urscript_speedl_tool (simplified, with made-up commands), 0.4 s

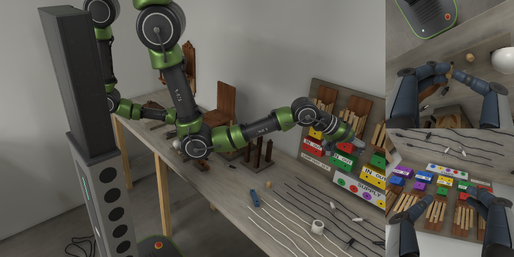R 493 556 801, 52 79 31, -73 24 64, 63, tips 0 -41 145, 12 39 146, -12 39 146. L -69 855 1249, 1 100 -7, -11 7 99, 5, tips 0 13 129, 12 -7 130, -12 -10 131. Base. Camera 1711, -1 50 87, 100 3 0

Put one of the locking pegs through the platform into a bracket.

right: speedl(in_tool([0.000, 0.000, -0.001, 0.00, 0.00, 0.00]), a=5)
right: rq_move(127)
right: set_thumb([0.000, 0.000, 0.000])
right: set_index([0.000, 0.000, 0.000])
right: set_middle([0.000, 0.000, 0.000])
left: speedl(in_tool([-0.149, 0.041, -0.164, 0.01, -0.08, -0.44]), a=5)
left: rq_move(255)
left: set_thumb([0.000, 0.000, 0.000])
left: set_index([0.000, 0.000, 0.000])
left: set_middle([0.000, 0.000, 0.000])
set_base([0.000, 0.000, 0.000])
